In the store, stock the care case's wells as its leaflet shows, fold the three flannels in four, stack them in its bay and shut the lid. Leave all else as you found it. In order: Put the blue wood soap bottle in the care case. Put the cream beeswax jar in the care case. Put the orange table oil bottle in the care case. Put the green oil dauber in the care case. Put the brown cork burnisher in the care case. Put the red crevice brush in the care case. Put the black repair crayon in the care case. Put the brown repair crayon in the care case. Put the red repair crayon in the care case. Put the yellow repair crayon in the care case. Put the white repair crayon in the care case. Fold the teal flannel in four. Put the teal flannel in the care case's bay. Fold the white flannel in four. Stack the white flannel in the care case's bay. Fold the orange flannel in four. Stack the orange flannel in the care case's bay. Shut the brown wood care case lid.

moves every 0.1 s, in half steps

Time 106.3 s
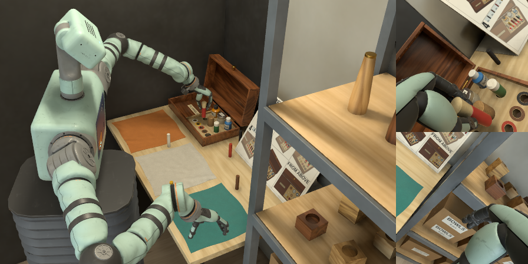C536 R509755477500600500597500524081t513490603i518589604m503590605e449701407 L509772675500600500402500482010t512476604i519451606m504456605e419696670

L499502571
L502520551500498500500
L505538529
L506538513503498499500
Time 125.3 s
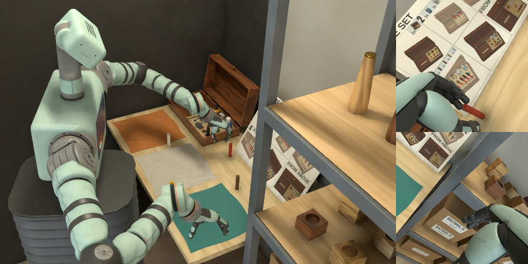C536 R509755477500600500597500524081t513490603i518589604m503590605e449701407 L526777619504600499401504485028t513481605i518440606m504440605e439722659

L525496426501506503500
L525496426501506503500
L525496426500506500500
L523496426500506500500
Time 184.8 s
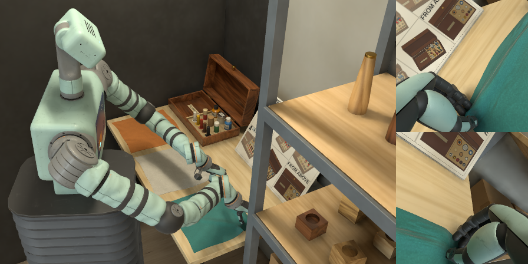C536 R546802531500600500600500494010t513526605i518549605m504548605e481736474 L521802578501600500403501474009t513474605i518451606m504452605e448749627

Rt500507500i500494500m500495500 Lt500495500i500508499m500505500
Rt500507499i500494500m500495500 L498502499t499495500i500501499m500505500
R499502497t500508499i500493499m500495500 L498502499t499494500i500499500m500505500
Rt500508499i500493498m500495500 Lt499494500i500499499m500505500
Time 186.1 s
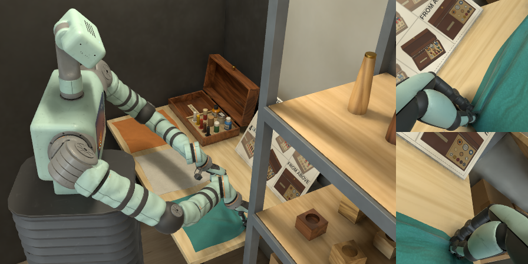C536 R546802531500600500600500494000t514534605i518541605m504534602e481736474 L521802578500600500403500474000t514468605i519458606m503464603e448749627

L497502501m501504498
hold
R499504497 L499504502
R499502497
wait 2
L499502502
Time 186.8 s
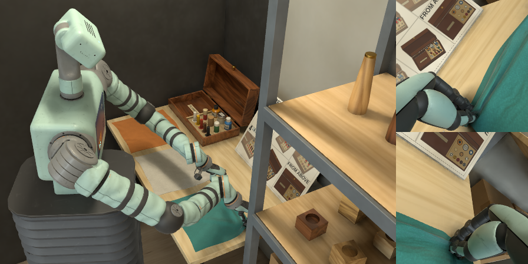C536 R546802531500600500600500494000t514535604i518541605m504534602e481736474 L521802578500600500403500474000t514468605i519457606m504464603e448749627

R499504497
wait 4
R499496497 L498496499
R495490496 L496490499
R493480496 L492480497500502500500
R491470497 L491472497
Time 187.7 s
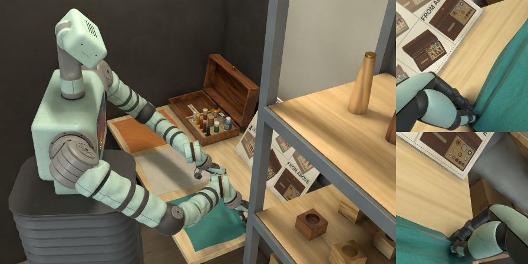C536 R545801531500600500600500494000t513535604i518542605m504534602e481736472 L521800578500600500403500475000t514468605i519457606m504464603e448749627

R491468497t503526487 L489470496
R491472495 L491472497
R493478496 L492478497
R497484497 L497484497
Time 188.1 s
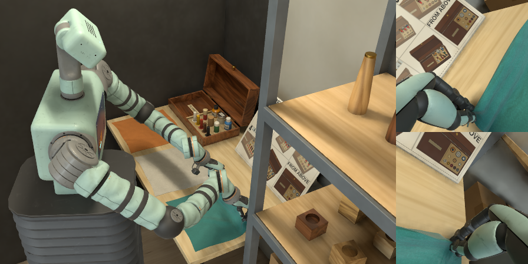C536 R544795530500600500600500494000t513536604i518542605m504534602e481735469 L519795577500600500403500475000t514468605i519457606m504464603e447749628

hold
R498496499 L498496499
hold
hold
R492490497500498500500 L492490497
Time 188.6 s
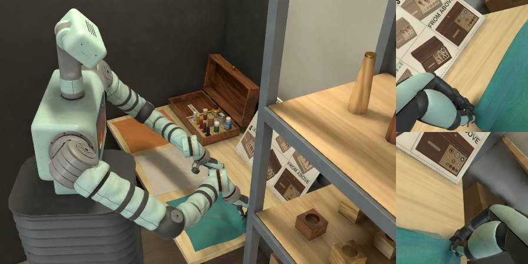C536 R544794530500600500600500494000t513536604i518542605m504534602e481735469 L519794577500600500403500475000t514468605i519457606m504464603e447749628

R485484493 L485484493
R480478489 L482478492
R479474488 L479474488
R475474487 L475474487e496504499
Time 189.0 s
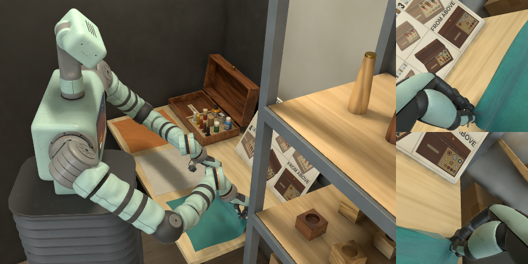C536 R540790528500600500600500495000t513536604i518542605m504534602e480735464 L516790576500600500403500475000t514468605i519457606m504464603e445750628

R473474487e498496474 L471474486e494506498
R469480485 L469478485e489510494
R468484483 L467484485e486512491
R466488482 L465488484e484512490
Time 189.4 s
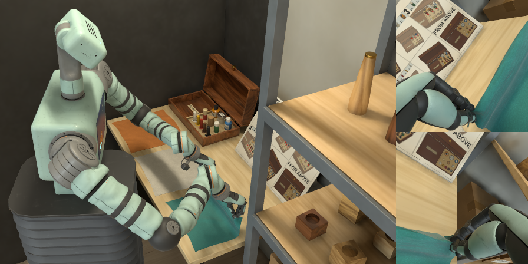C536 R534786525500600500600500495000t513536604i518542605m504534602e478736458 L509786572500600500403500475000t514468605i519457606m504464603e443752627

R466490482 L466490482e484512490
R467492485 L467492485e486512491
R473494487 L473494487500498500500e488510492
R480496489 L480496491e490508492
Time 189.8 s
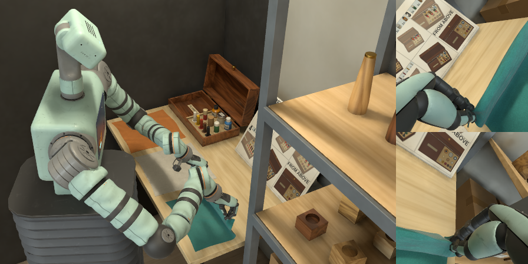C536 R527785522500600500600500495000t513536604i518542605m504534602e475737453 L503785569500600500403500474000t514468605i519457606m504464603e439755625

R485494493 L484496492
R491496497
L496496499
hold
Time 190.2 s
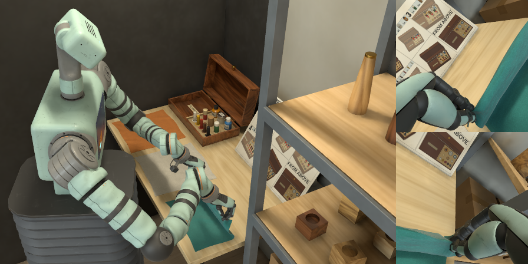C536 R525784521500600500600500495000t513536604i518542605m504534602e475737452 L501784568500600500403500474000t514468605i519457606m504464603e438756624

hold
R498496499
hold
L497498501
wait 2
R492500497 L491502497
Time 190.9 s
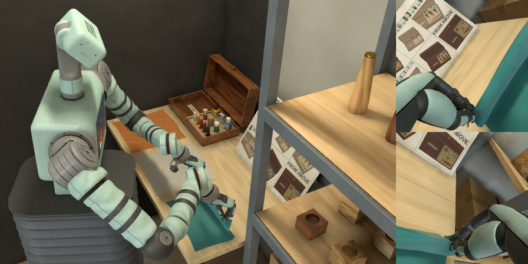C536 R525784521500600500600500495000t513536604i518542605m504534602e475737452 L501784568500600500403500474000t514468605i519457606m504464603e438756624

R484504492 L484504492
R479508488500502500500 L478506490500502500500
R475510487 L474510489
R473512487 L472512488
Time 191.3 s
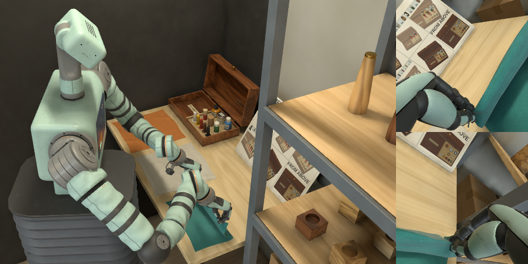C536 R521786519500600500600500494000t513536604i518542605m504534602e472739449 L496787566500600500403500475000t514468605i519457606m504464603e435757623

R474516485 L470514488
R473518487 L472518488
R475518487 L475520487
R479518488 L478518490
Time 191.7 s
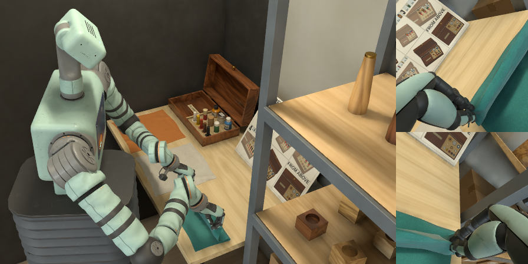C536 R516791516500600500600500494000t513536604i518542605m504534602e468741446 L491791563500600500403500475000t514468605i519457606m504464603e431759622

R482516492 L482516492e497500503
R485512495 L485512495
R489508496 L489508496
R495502496
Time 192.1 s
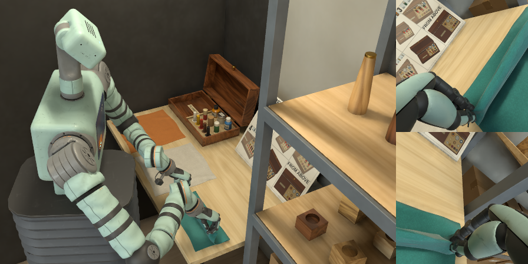C536 R513794514500600500600500494000t513536604i518542605m504534602e465743445 L488794562500600500403500475000t514468605i519457606m504464603e430759622

L496498499
R498498499
hold
L497498501
R496498499504500493500 L496500501502500494500
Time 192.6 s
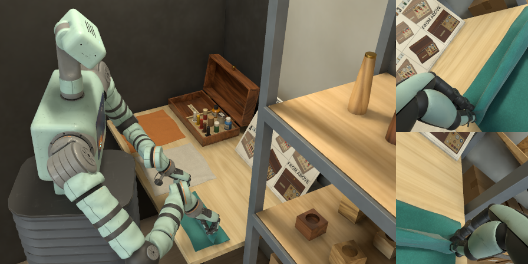C536 R512794514500600500600500494000t513536604i518542605m504534602e465743445 L487794562500600500403500475000t514468605i519457606m504464603e430759622

R494500498507500485500 L494500498506500487500
R491502495509500480500e483502482 L491502497509500480500
R489502494512500477500e480504478 L489504496513500475500
R489504494513502473500e473508480 L489504496513500473500
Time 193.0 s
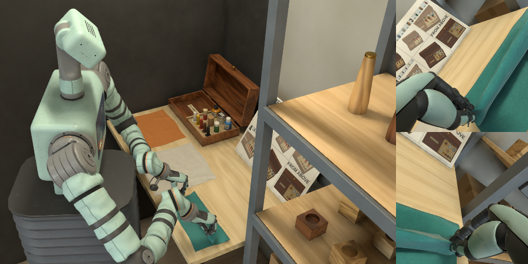C536 R511795514514599507599487494000t513536604i518542605m504534602e461743441 L487795561514599507404515475000t514468605i519457606m504464603e429760621

R489504494513500473500 L489504496513500473500
R489502496513500475500 L489502496513500475500
R491504497512500477500 L489504496510500478500
R492504497508500482500 L492502497508500484500
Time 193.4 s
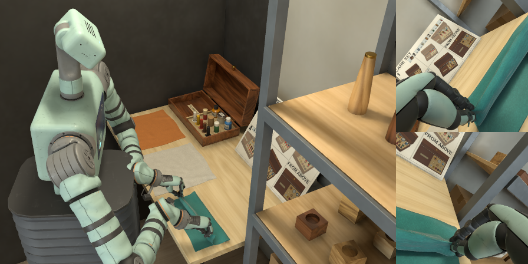C536 R510796513532593516595469491000t513536604i518542605m504534602e455746437 L485796560533593516409536478000t514467605i519457606m504464603e427761620

R494500498506500487500 L494500498506500487500
R496498499
hold
hold
hold
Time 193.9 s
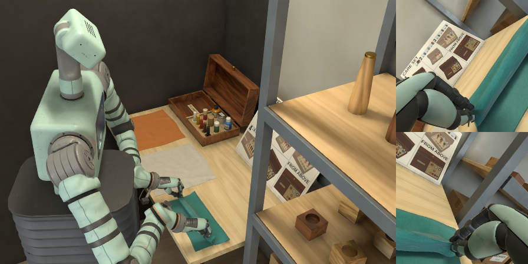C536 R510797513537591519593464491000t512537604i518541605m504534602e453746437 L485797560538591518411541479000t514467605i519457606m504464603e426761619

hold
Rt503521489i497484492m500500499 Lt502476488i497519490m500501498
Rt501506496i499498498m499510502 Lt500491495i499505497m499491501
Rt500487500i501515501m498522503 Lt499509499i499488500m499478503
Rt501480501i499520501m499522503 Lt499517500i499484499m500476503
Rt501477501i499520499m500516502 Lt499519501i499481499m500480501
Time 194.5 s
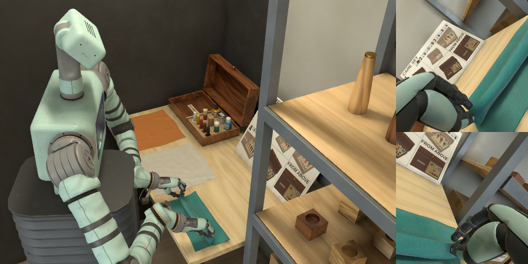C536 R510797513537591519593464490010t512529604i519552606m502551605e453746437 L485797560538591518411541479011t513472604i518449606m503447605e426761619

Rt500486501i499511499m501511501 Lt500512501i499488500m500491500
Rt500495500i499503499 Lt500504500i500496500m500497500
hold
Rt500501500i500499500
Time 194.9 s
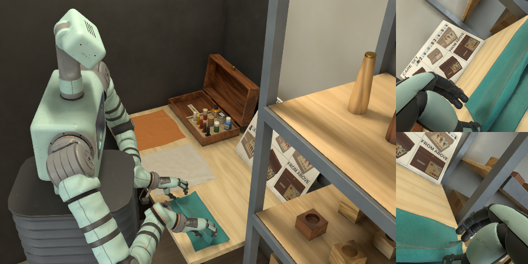C536 R510797513537591519593464490033t513516604i518562605m503561606e453746437 L485797560538591518411541479032t513483604i518438605m503438605e426761619

hold
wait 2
R499490502t500505500i500496500m500494499 L500490500t500495500i500505500m500505500
R501482503 L504484501
R506476506497498501500t500505500i500496500m500494500 L508478501499500502500i500505500m500505500e513498500
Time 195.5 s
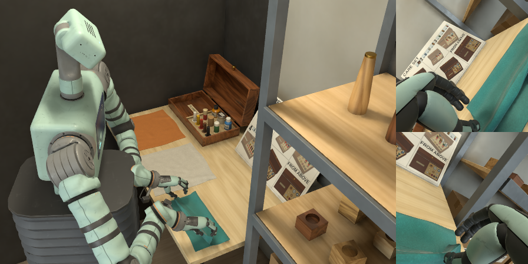C536 R510795513537591519593464491025t513520604i518559605m503557605e453746437 L485795560537591518411541479024t513479604i518442605m503442605e426761619

R509476511494494506500t500504500i500496500m500495500 L513476500498500506500t500496500i500505500m500505500
R509484511492492512500t500504500i500496500m500496500 L517484499494502513500t500496500i500505500m500505500
R509492511490492516500t500504500i500496500m500495500 L517492499492504516500i500505500m500505500
R510496514489490515500t500504500i500496500m500495500e536480512 L517496499492506518500t500496500i500505500m500505500
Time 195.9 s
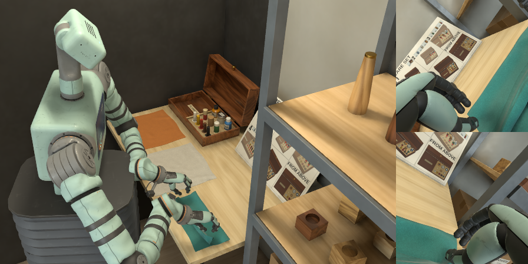C536 R512792515527595514596473498016t513525605i518554605m503551605e458744438 L489792560528595513407531479015t513476604i518448605m503448605e430760620

R510498514489490515500t500504500i500496500m500495500 L519500500492506518500t500496500i500505500m500505500
R509500511490492518500t500504500i500496500 L516502501492504518500t500496500i500505500m500505500
R509500511490492518500t500505500i500496500 L516500501492504518500t500496500i500503500
R509500511488490517500t500503500 L517500499492506518500t500496500
